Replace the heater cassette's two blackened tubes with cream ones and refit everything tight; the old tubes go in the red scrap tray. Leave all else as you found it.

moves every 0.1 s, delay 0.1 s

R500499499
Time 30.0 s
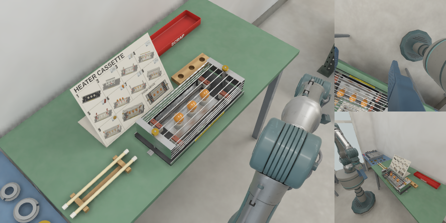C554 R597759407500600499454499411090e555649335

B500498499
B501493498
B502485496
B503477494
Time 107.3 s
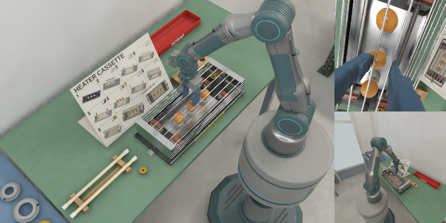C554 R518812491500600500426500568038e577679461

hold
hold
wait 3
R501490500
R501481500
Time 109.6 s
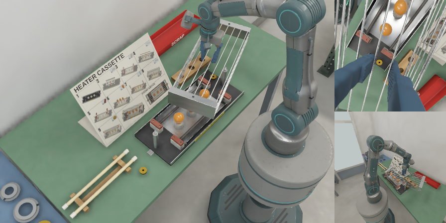C554 R540784528498600499406498535031e596674465

R532498548501487498500
R532498548501487498500
R531498549501487499500
R531497549501487499500
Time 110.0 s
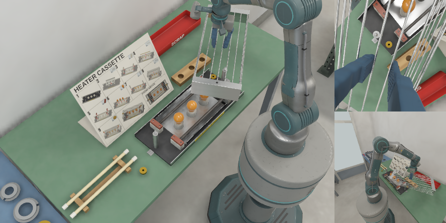C554 R551785545498600499401499517031e596676473

R531497549501488498500
R531497548502488498500
R531498548502487498500
R531498548502487499500
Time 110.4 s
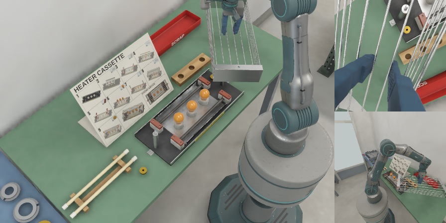C554 R564785565499600498400499497031e597681485

R531498548501487499500
R529502546501488499500
R523517536501490498500
R515534524502494498500
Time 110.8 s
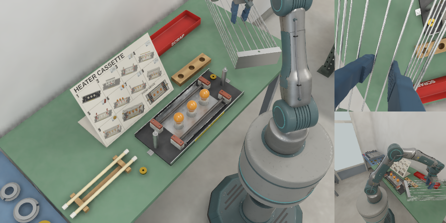C554 R576787585498600498403498476031e599688499

R507547511
R502550503
R500546498
R499538497500500499500
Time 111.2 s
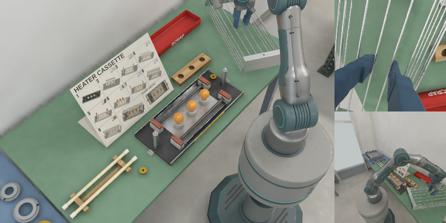C554 R580808592499600500404499471031e599698511

R500525498
R500515498
R500508498
R500506498
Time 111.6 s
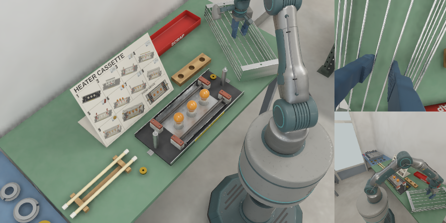C554 R580818592499600499404498471031e598701514

hold
hold
hold
R500495499500500500500
hold
